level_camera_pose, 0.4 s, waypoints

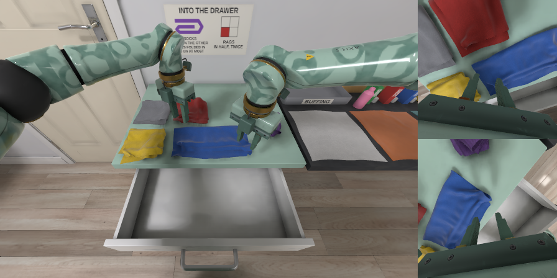R 110 351 299, -1 100 4, 75 3 -66, 36. L -95 347 405, 3 100 -6, 81 -6 -58, 36. Base. Head 0 49. Camera 1192, 0 75 66, 100 0 0
R528588325499600504575503434036 L476587351503600494581494442036 B500500500 E500500

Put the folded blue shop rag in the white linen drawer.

R514592325500600505597501474036 L490591355502600491598496479036
